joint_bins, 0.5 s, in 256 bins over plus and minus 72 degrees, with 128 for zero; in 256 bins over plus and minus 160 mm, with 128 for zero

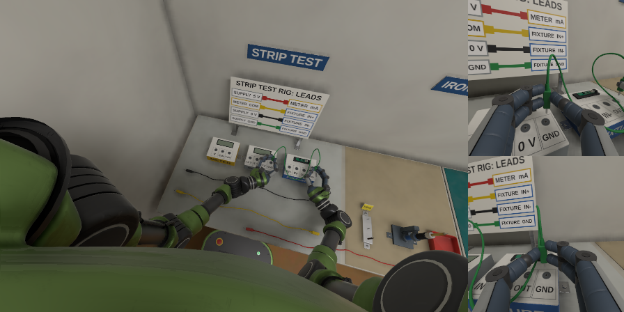R joints 30 -6 66 95 -78 -29, 534 -262 102, 99 12 -4, 12 -99 -1, 6, tips 0 -16 146, 12 7 146, -12 7 146. L joints -26 -3 65 120 -41 -42, 536 -52 106, 94 -34 -4, -34 -94 -7, 6, tips 0 13 145, 12 -10 146, -12 -9 146. Torso joints 700. Base. Camera 93 16 936, 44 12 -89, 26 -97 0

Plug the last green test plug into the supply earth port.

128 132 119 129 128 121 1 128 128 128 128 128 128 128 128 128 128 132 118 134 124 120 0 128 128 128 128 128 128 128 128 128 128 128 128 128
